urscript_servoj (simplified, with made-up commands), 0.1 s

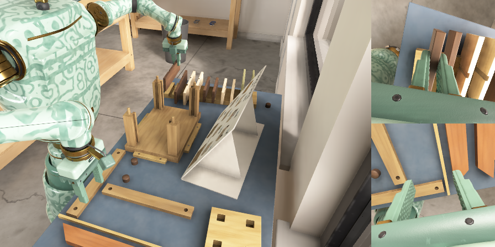R joints 123 72 -120 117 -117 98 13, 421 -362 155, 0 -1 -100, -1 -100 1, 56. L joints 42 91 -42 124 111 -109 -19, 355 467 128, -1 21 -98, 100 5 0, 11. Torso joints 293. Base. Camera 774 -705 682, -24 76 -60, 95 30 0
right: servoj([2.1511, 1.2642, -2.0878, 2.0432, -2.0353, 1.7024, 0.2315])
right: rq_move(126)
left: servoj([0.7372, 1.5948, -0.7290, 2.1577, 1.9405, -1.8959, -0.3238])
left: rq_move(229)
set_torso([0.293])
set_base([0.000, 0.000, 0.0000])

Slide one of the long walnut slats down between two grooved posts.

right: servoj([2.1504, 1.2639, -2.0880, 2.0419, -2.0348, 1.7015, 0.2308])
left: servoj([0.8025, 1.5358, -0.6551, 2.2093, 2.0629, -2.0740, -0.3683])
left: rq_move(254)
